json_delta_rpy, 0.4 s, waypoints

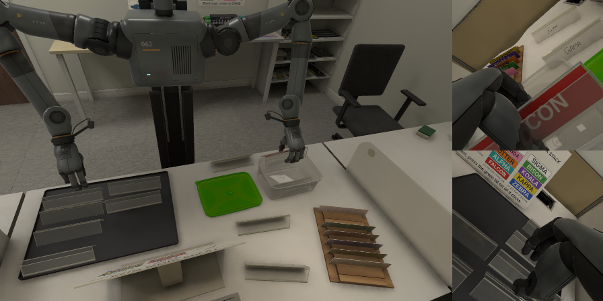R 387 -331 129, 0 1 -100, 99 16 0, 40, tips 16 19 123, 26 75 125, 6 75 124, -13 40 66. L 390 441 130, 0 1 -100, -99 -10 0, 46, tips 17 6 123, 24 -56 122, 6 -56 122, -13 -54 118. Base. Camera 1024 0 814, -71 20 -68, 21 98 7

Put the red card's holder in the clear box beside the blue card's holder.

{"right": {"position": {"x": 0.0, "y": -0.1, "z": 0.0}, "grip": 0.42, "thumb": {"thumb_x": 0.1, "thumb_y": -0.2, "thumb_z": 0.0}, "index": {"index_x": -0.3, "index_y": 0.0, "index_z": 0.0}, "middle": {"middle_x": 0.0, "middle_y": -0.1, "middle_z": 0.0}, "ring": {"ring_x": -0.2, "ring_y": 0.0, "ring_z": 0.1}}, "left": {"position": {"x": -3.9, "y": 12.5, "z": -0.1}, "rotation": {"roll": -0.1, "pitch": 0.1, "yaw": 0.1}, "grip": 0.32, "thumb": {"thumb_x": -1.4, "thumb_y": -8.9, "thumb_z": 0.9}, "index": {"index_x": 0.0, "index_y": 5.2, "index_z": -2.0}, "middle": {"middle_x": 0.0, "middle_y": 4.8, "middle_z": -1.8}, "ring": {"ring_x": -0.1, "ring_y": 4.1, "ring_z": -1.8}}}
